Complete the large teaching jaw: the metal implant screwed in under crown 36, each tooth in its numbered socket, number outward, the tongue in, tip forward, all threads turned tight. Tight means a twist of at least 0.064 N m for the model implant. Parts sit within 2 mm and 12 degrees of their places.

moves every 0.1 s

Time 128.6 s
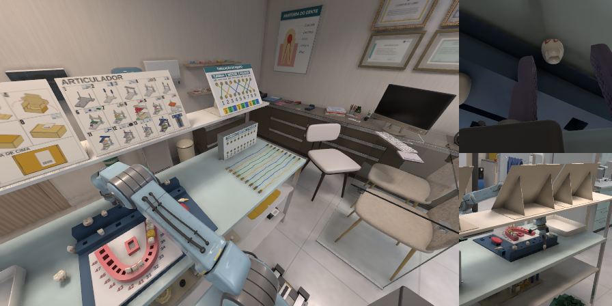C534 R355659374470595512514492599043e432578326

R499505501495505493485
R498510502493505491500
R500512503493505490495
R500514502495504493500
R500514500498502497496
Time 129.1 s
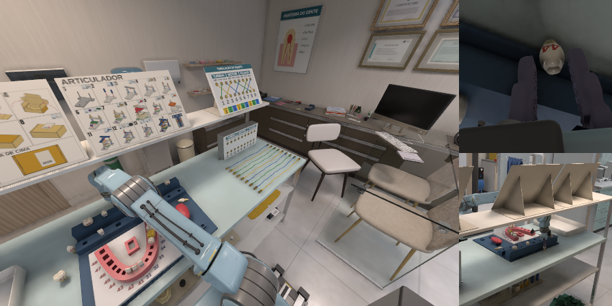C534 R354664375485599504522499597026e427592329

R501508501
R501503502
R500500502
hold
hold
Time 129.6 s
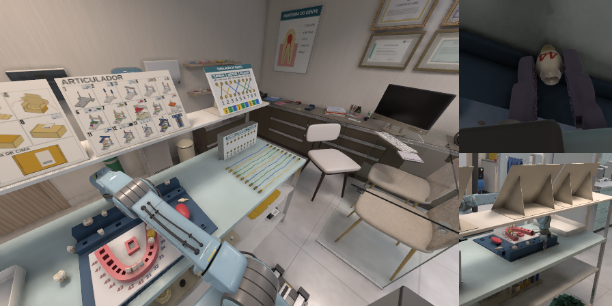C534 R354666376486599504523500597022e426594330

R500500500500500500478
hold
hold
hold
hold
